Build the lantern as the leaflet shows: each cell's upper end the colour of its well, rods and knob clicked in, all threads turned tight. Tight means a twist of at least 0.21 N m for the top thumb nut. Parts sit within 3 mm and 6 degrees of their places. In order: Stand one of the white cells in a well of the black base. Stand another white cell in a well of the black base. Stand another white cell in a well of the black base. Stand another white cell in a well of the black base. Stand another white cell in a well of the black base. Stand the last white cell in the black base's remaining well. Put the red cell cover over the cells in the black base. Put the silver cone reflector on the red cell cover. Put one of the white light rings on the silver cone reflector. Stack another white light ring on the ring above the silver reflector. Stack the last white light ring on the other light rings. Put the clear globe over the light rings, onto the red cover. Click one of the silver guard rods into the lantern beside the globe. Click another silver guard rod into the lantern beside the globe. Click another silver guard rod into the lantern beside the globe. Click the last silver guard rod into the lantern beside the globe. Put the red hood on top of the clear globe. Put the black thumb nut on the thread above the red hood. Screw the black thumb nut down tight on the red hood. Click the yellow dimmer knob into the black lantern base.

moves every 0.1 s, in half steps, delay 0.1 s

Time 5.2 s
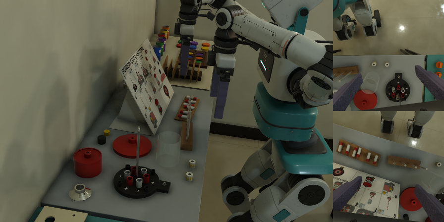C528 R527634595500600500499500400128e560578662 L550627507500600500499500400128e602570454

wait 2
L499500497500498500500
L502498492502494501500
L502498488502488501500
L503498483503484502500e519506490
L504498480503480502500e525506489
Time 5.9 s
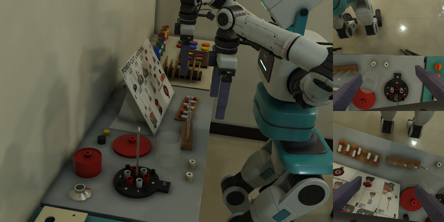C528 R527634595500600500499500400128e560578662 L550627505500600501504501400128e604571453

L506498476505476503500e528512486
L506498473507472504500e530518482
L507498472508470502500e530522482
L510502474509468500500e531524481
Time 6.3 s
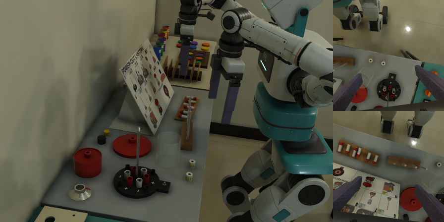C528 R527634595500600500499500400128e560578662 L551626500497600505522506403128e610574450

L510504474512464500500e534530480
L511506476513462501500e532536479
L512508479516462500500e530542480
L510512485518464496500e527544481
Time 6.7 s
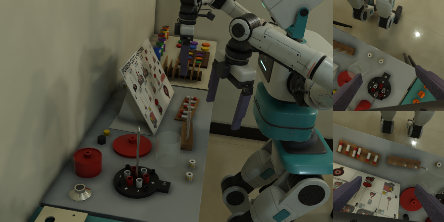C528 R527634595500600500499500400128e560578662 L553627494494599513547515413128e617581445

L509514491519464495500e521548482
L508516498519464495500e514556483
L506518506520466493500e507560483
L504520514524468490500e501562487
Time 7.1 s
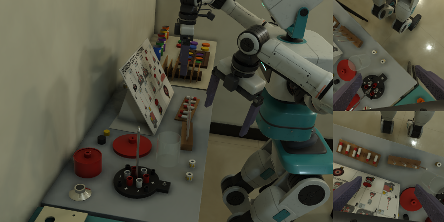C528 R527634595500600500499500400128e560578662 L555630492491596526570524433128e622593441

L499520522523472488500e492560489
L499518531521476487500e479556493
L498516540519478486500e472556496
Re500500500 L497512546518480485500e463554500
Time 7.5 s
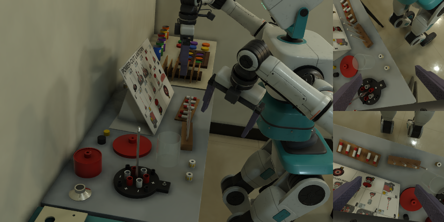C528 R527634595500600500499500400128e560578662 L555634497492591540585527455128e620607438

L496510553516484484500e453548502
L496506562513488484500e441542508
L497504563507490483500e433532513
L500500562504492484500e437518515
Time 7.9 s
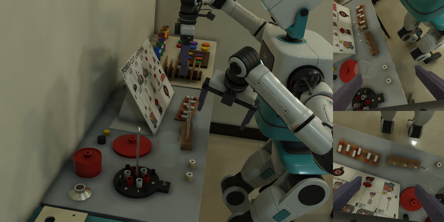C528 R527634595500600500499500400128e560578662 L555636509497587550593521469128e610617439

L502498563502494485500e435510519
L505498562497494485500e433498522
L506496558492496486500e435486523
L509496553488496489500e438478525
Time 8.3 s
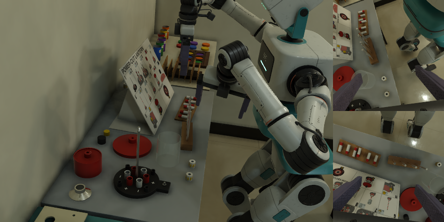C528 R527634595500600500499500400128e560578662 L555636522505586550596509474128e594620443

L511498547484494491500e442474527
L509500542482494495500e446468527
Re500500500 L510500535481494497500e454460529
L511500529479492497500e459456528
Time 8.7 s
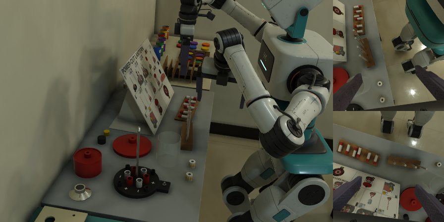C528 R527633595500600500499500400128e560577662 L557636533510591539597499477128e581614450

L511500522478492499500e463456530
L507502516478490502500e469456531
L505502512480490503500e478454527
L504502509480490503500e483450527
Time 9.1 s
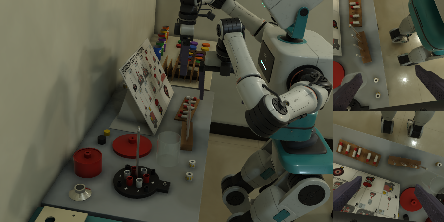C528 R527634595500600500499500400128e560578662 L560636538508597524599495484128e572604457

L504502505482490504500e486458524
L502502501484490505500e490462522
L501502498485490506500
L501500498486492504500e495470518
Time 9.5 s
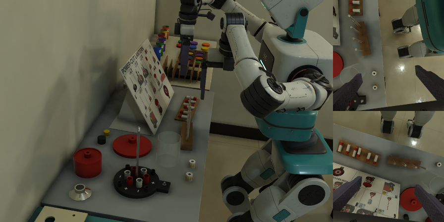C528 R527633595500600500499500400128e560578662 L560637539504599510600496493128e569594463

L501500498489494503500
L498500499493496505500
L498500499494498503500e498486508
L501500498497498501500
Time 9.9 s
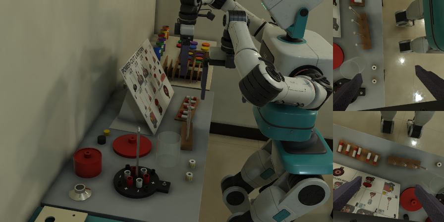C528 R527634595500600500499500400128e560578662 L560637539500600501600500498128e568589466

hold
L500500500
hold
hold
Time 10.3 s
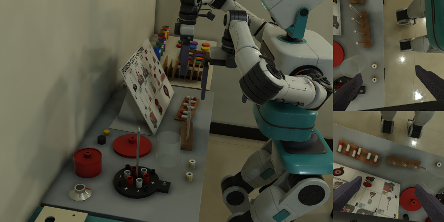C528 R527634595500600500499500400128e560578662 L560637539500600500600500499128e568588466

B498500500
B488500500
B472500500
B458500500
